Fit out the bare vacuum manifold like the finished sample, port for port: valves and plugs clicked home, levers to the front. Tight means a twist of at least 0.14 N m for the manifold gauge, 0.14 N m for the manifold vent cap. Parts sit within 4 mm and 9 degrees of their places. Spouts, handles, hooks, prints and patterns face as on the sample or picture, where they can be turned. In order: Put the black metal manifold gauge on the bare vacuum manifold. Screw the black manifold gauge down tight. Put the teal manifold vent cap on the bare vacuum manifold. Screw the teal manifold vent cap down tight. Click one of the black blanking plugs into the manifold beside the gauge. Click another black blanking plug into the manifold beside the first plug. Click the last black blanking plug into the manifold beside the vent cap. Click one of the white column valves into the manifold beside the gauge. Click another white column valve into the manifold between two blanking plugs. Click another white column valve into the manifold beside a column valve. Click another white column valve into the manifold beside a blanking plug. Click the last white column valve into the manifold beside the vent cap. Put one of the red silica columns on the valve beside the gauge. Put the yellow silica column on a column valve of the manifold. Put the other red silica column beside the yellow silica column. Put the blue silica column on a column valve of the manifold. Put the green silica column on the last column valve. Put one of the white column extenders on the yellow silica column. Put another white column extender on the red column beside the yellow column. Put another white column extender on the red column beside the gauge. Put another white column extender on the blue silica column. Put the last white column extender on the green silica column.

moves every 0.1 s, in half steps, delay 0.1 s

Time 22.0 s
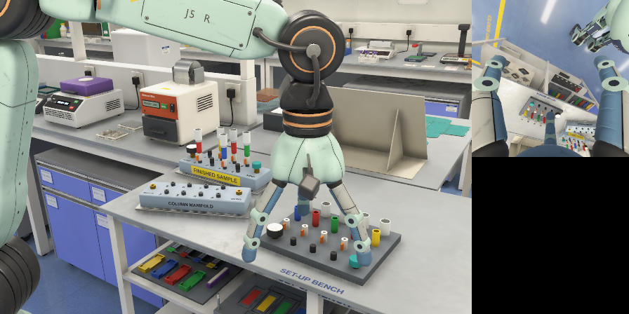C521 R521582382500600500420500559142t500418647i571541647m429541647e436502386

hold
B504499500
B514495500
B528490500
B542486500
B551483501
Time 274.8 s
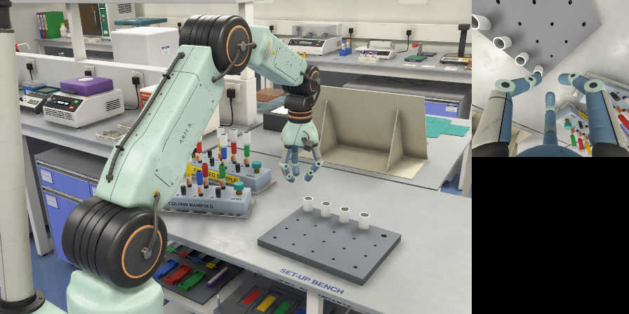C521 R543624522499600501408499540032t500476647i521512646m479512647e495531458

R598522453
R598526454
R592528456
R582530460
R567530467500502497500
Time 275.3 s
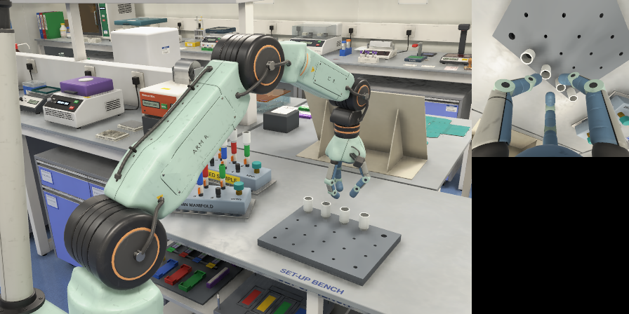C521 R569631510499600500408499540032t500476647i521512646m479512647e509540455

R542526478
R522522489
R507514496500500500500
hold
hold
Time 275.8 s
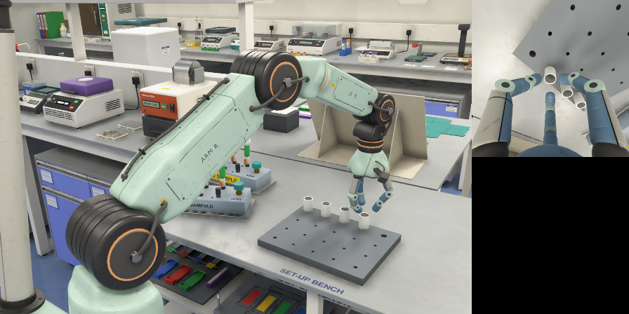C521 R577637506500600500409500540032t500476647i521512646m479512647e513545455

hold
hold
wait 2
R501512501
R501524501
R500532500
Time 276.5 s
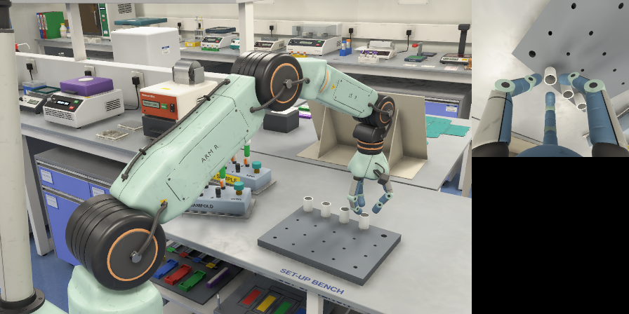C521 R577639506500600500409500540032t500476647i521512646m479512647e513546455

R497534500
R499536501
R501532501
R501524499
R500516500
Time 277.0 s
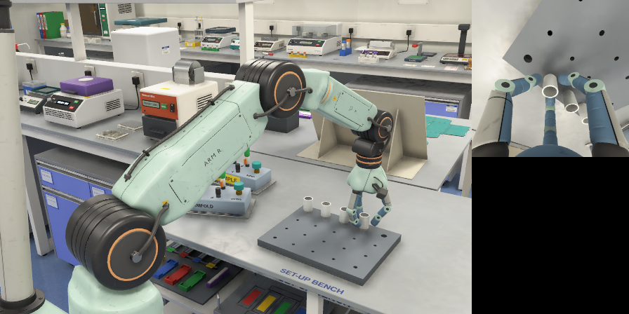C521 R577648506500600500408500540032t500476647i521512646m479512647e515549457

hold
R500502500
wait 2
Rt500505500i497498501m505498500
hold
Rt500505500i496498500m505497500
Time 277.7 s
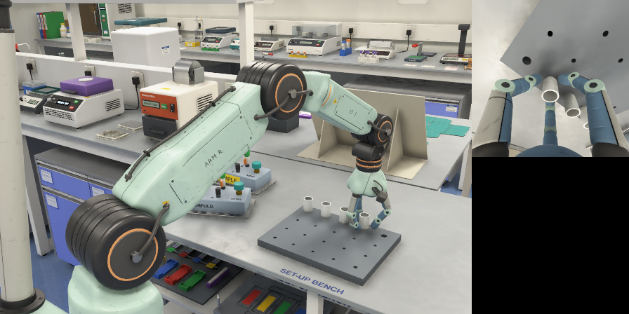C521 R577649506500600500409500540028t500478647i520511647m481511647e515550457

Rt500505500i495497500m505497500
Rt500505500i495497500m502498500
Rt500502499i498499499m502498499
Rt500509495i489494493m512493493
Rt500516491i480489487m522487486
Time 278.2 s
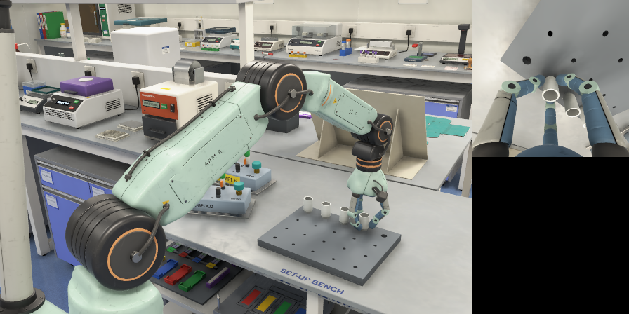C521 R577649506500600500409500540021t500482647i516509647m484510647e515550457

R500498500i481489489m520488488
R500490500t500514493
R500478500
R500464500
R500454500
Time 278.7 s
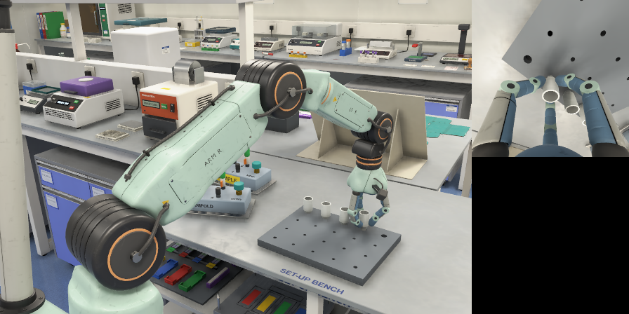C521 R577646506500600500409500540019t500483646i516509646m485509646e514548456

R494454502
R487456506
R465460518
R441462530500502500500
R420466542
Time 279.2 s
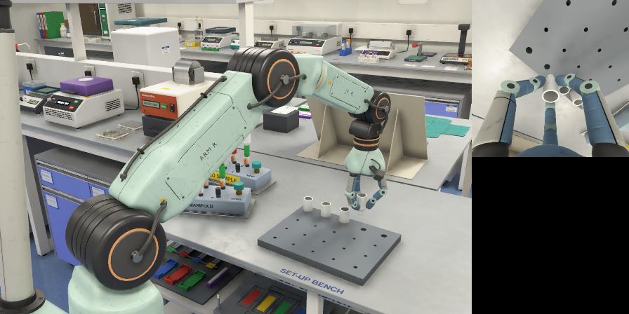C521 R572634509500600500409500541019t500483646i516509646m485509646e508540456

R409470546499502501500
R403472551499504501500
R405476549
R403476551501502501500t500515493i480490489m521489488
R405476550501502501500t500516492i479489487m522488486
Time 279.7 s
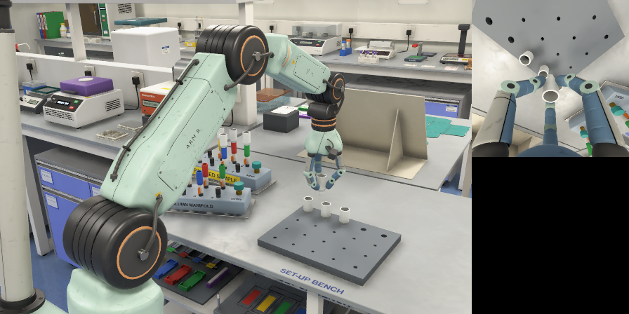C521 R547626522501600500410501543019t500483646i516509646m485509646e494531459

R402478549
R401476551499504501500t500517491i478488486m523487485
R405478550i477488485m524487484
R405478550501502501500
R405478550501502501500t500518491
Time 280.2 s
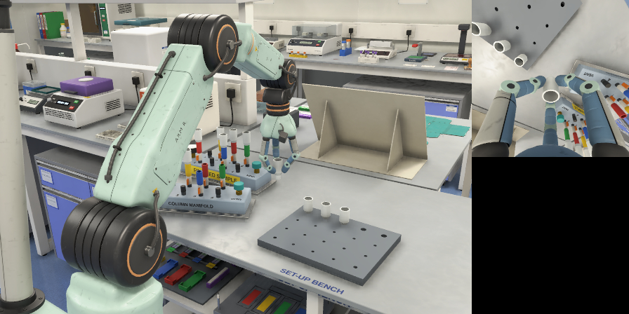C521 R520620536501600499411501545018t500483646i516509646m485509646e482528463

R401476551501504501500t500519490i475487484m525486483
R402478552
R405478550499502501500
R402480549499502501500i474487483m526485482
R405484550501502501500
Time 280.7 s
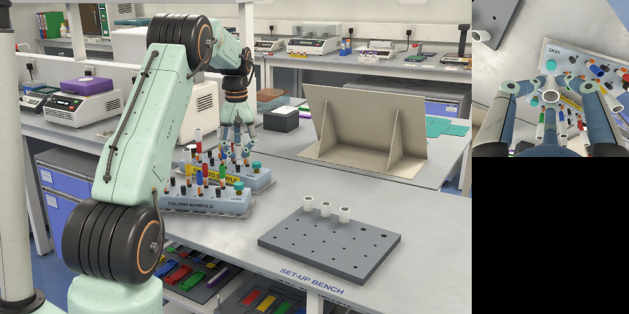C521 R494613550500600499412501548018t500483646i515509646m485509646e471530469

R414492544501502501500
R427500538
R453508526500502500500
R477512513
R490510504
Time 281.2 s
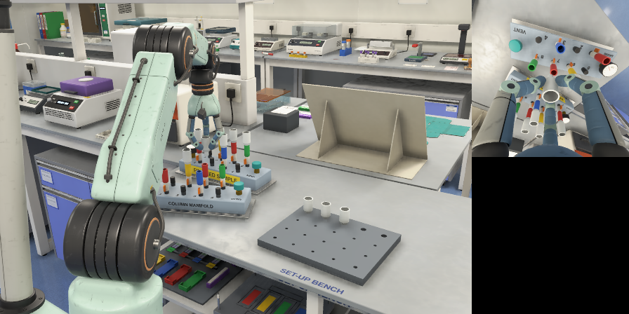C521 R475613559501600500413501549018t500483646i515509646m485509646e465535475

R499506501501500501500
hold
hold
Rm527486482
hold
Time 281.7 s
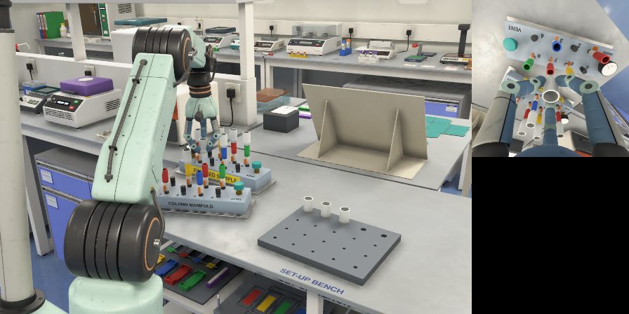C521 R474614560500600500413500549018t500483646i515509646m485509646e465535475

hold
R500510500
R501518499
R501522499
R500520500
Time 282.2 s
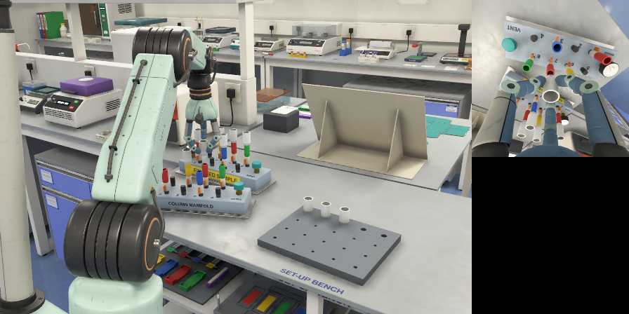C521 R474617560500600500413500549018t500483646i515509646m485509646e465535475

R500516500
R500512500
R500512500
R500512500
hold
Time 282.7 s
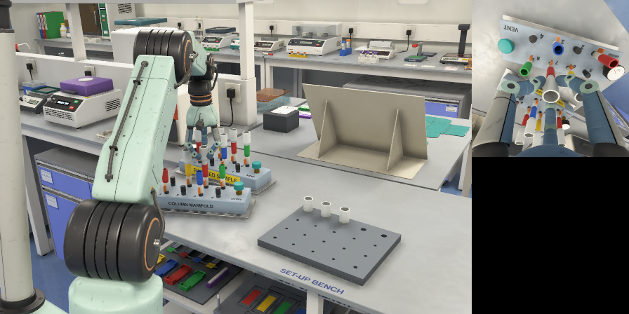C521 R474620560500600500413500549018t500484646i515509646m485509646e465536476

hold
hold
R500512500t500523487i470484479m531484478
R500520500t500524486i469484477m532484476
R500524500m532483476
R500524500
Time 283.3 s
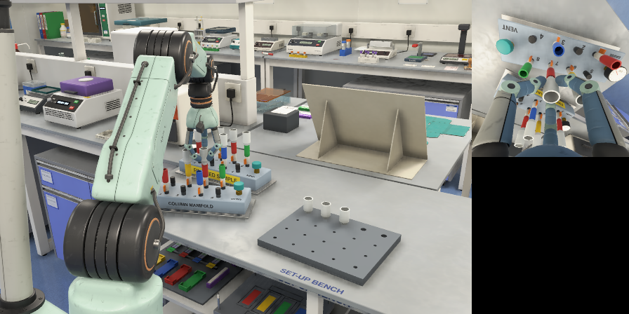C521 R474622560500600501413500549018t500484645i516509646m486510646e465537476

R500524500m531483477
R499524499
R499524499t500523486i470483478m530481477
R500524500
R500516500
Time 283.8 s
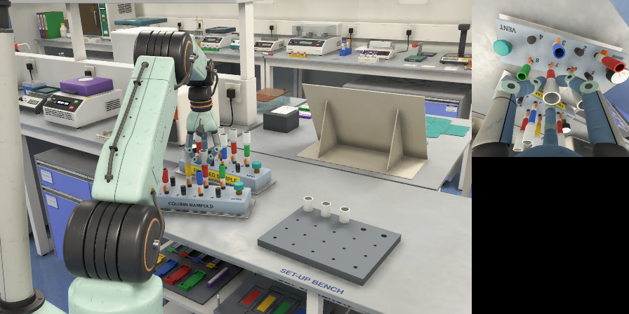C521 R474624559500600501413499549017t500485645i515508645m485509646e465537476

R500508500
R500502500
R500498500
R500498500
hold
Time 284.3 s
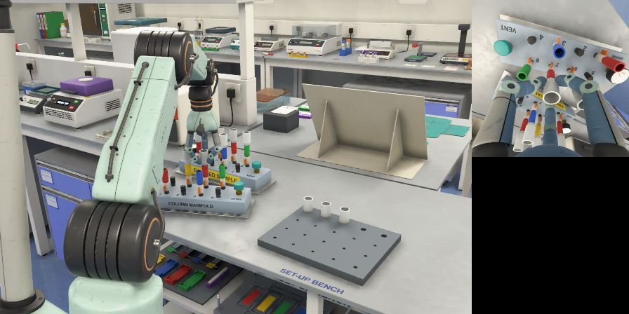C521 R474623560500600500413500549018t500484645i516508646m485508646e465537476

hold
Rt500512494i483491491m517490490
Rt500500499i499500500m501500500
Rt500498500i502501500m498501500
Rt500497500i503502500m497502500
Rt500497500i503502500m497502500
Ri502501500m498501500
Rt500498500m498501500
